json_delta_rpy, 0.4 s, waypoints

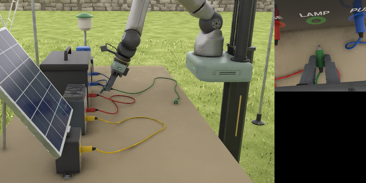R 552 267 833, 42 0 -91, 0 -100 0, 15. Base. Camera 558 1557 1230, -10 -95 -31, -100 9 2

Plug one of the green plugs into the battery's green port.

{"arm": {"position": {"x": 6.0, "y": 1.0, "z": -0.7}, "rotation": {"roll": 0.0, "pitch": 0.1, "yaw": 0.1}, "grip": 0.00}, "base": {"forward": 0.1, "left": 0.0, "turn_left": 0.0}}
